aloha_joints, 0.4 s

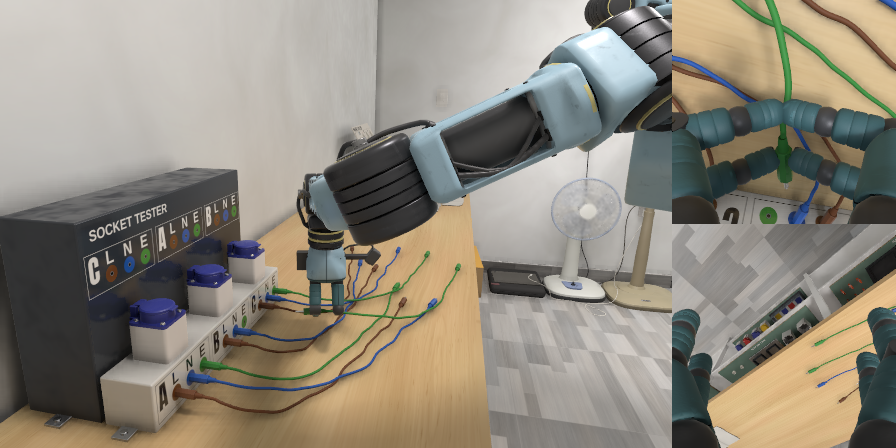R joints 146 69 -121 128 118 -97 -35, 345 -250 358, 0 0 -100, 0 100 0, 112, tips 19 -66 131, 19 66 131, -19 66 131, -19 -66 131. L joints 43 57 -59 91 66 -80 -5, 471 327 41, 0 -1 -100, -83 56 0, 0, tips 19 5 108, 19 -7 109, -19 -10 108, -19 11 107. Torso joints 751. Base. Camera -161 770 416, 78 -57 -26, -59 -81 0
[0.751, 0.992, -1.030, 1.587, 1.157, -1.401, -0.088, 0.00, 0.019, 0.005, 0.108, 0.019, -0.007, 0.109, -0.019, -0.010, 0.108, -0.019, 0.011, 0.107, 2.542, 1.199, -2.106, 2.228, 2.059, -1.684, -0.606, 1.00, 0.019, -0.066, 0.131, 0.019, 0.066, 0.131, -0.019, 0.066, 0.131, -0.019, -0.066, 0.131, 0.751, 0.000, 0.000, 0.000]

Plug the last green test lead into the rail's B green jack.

[0.803, 0.919, -1.047, 1.264, 1.175, -1.324, -0.631, 0.00, 0.019, -0.003, 0.102, 0.019, 0.007, 0.098, -0.019, 0.002, 0.098, -0.019, -0.001, 0.098, 2.543, 1.199, -2.106, 2.228, 2.059, -1.685, -0.606, 1.00, 0.019, -0.066, 0.131, 0.019, 0.066, 0.131, -0.019, 0.066, 0.131, -0.019, -0.066, 0.131, 0.751, 0.000, 0.000, 0.000]
